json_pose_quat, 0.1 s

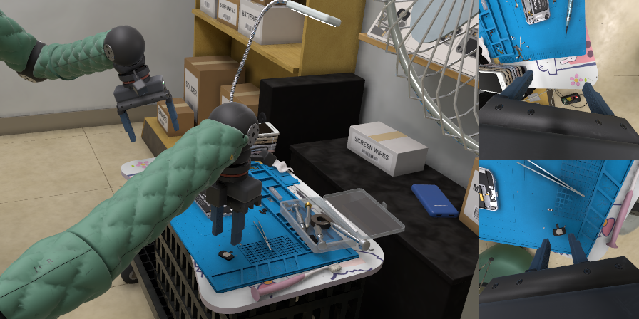R 760 -147 55, 0 0 -100, 69 -72 0, 35. L 622 217 104, 30 -2 -95, -95 6 -30, 95. Base. Camera 645 -1005 618, 14 89 -43, 99 -12 6
{"right": {"position": [0.760, -0.147, 0.055], "rotation": [0.001, -0.928, -0.372, -0.003], "gripper": 0.035}, "left": {"position": [0.622, 0.217, 0.104], "rotation": [0.104, -0.678, 0.720, -0.110], "gripper": 0.095}, "base": [0.000, 0.000, 0.000]}

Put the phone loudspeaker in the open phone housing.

{"right": {"position": [0.760, -0.148, 0.052]}, "left": {"rotation": [0.105, -0.677, 0.721, -0.109]}}
